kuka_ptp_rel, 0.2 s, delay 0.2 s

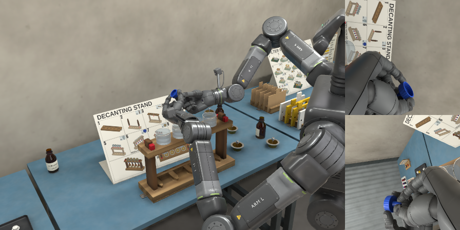R joints 123 31 -141 118 -39 -46 -73, 514 -5 398, 29 86 41, 82 0 -58, 0, tips 16 40 124, 16 57 125, 7 45 63, -10 43 56, -22 42 51. L joints 40 27 -34 117 33 -38 151, 525 15 410, 31 -85 44, -83 -1 55, 16, tips 15 -25 125, 15 -67 125, 6 -44 74, -10 -40 66, -21 -39 60. Torso joints 339. Base. Camera 1 1025 910, 42 -79 -45, -89 -45 -4

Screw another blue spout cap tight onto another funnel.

L: GRIP(0.0)
L: SET_index({index_x -0.6, index_y 1.0, index_z -1.3})
L: SET_middle({middle_x 0.1, middle_y -0.1, middle_z -2.4})
L: SET_ring({ring_x 0.0, ring_y 0.1, ring_z -2.4})
L: SET_little({little_x 0.0, little_y -1.1, little_z -2.3})
